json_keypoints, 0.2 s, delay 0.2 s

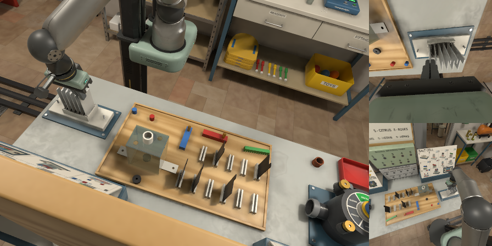R -97 -474 148, 3 21 -98, -100 2 -3, 1. Base. Camera 296 -895 757, -7 59 -81, 95 28 13
{"arm": {"points": [-101.2, -499.9, 265.0, -86.8, -474.5, 148.1, -107.9, -474.1, 147.5]}, "base": [0.0, 0.0, 0.000]}

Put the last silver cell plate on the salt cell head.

{"arm": {"points": [-101.1, -500.0, 257.0, -87.2, -474.6, 140.1, -107.5, -474.2, 139.6]}}
